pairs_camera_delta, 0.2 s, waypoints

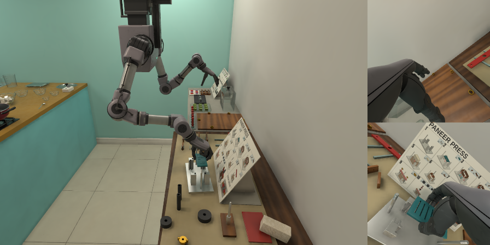R 92 186 1188, 0 91 41, 100 -2 5, 47, tips 15 15 124, 23 77 125, 5 77 125, -12 43 55, -28 40 51. L 200 -293 1736, 0 91 41, -100 -2 4, 96, tips 15 12 123, 26 -105 124, 5 -106 125, -16 -106 122, -40 -102 103. Base. Camera 788, 0 -91 -41

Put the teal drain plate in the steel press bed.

R: position x=-11 y=+15 z=+0 rotation rx=+0.1 ry=+0.0 rz=+0.0 grip=-15 thumb thumb_x=+1 thumb_y=+21 thumb_z=-4 index index_x=-1 index_y=-11 index_z=-2 middle middle_x=+0 middle_y=-10 middle_z=-3 ring ring_x=+0 ring_y=+0 ring_z=+0 little little_x=+0 little_y=+0 little_z=+0 | L: position x=+0 y=+0 z=+0 rotation rx=+0.1 ry=+0.0 rz=+0.0 | base forward=+0 left=+0 turn_left=+0.0
